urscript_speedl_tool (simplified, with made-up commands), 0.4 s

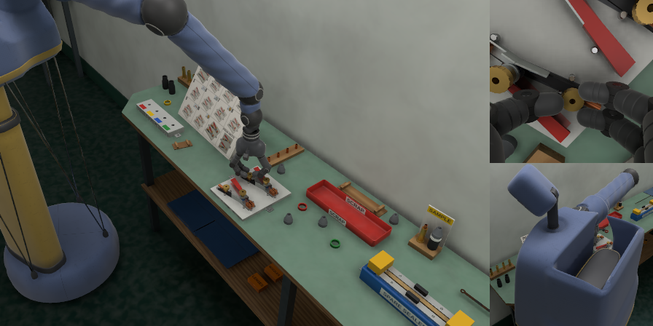R 48 1127 1329, 1 100 -1, -95 2 31, 14, tips 0 -19 158, 15 16 161, -15 17 160. Base. Camera 1163, 2 63 78, 100 -2 0

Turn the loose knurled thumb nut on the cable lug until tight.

speedl(in_tool([0.003, 0.001, 0.000, -0.01, 0.03, 1.82]), a=5)
rq_move(255)
set_thumb([0.000, 0.000, 0.000])
set_index([0.000, 0.000, 0.000])
set_middle([0.000, 0.000, 0.000])
set_base([0.000, 0.000, 0.000])
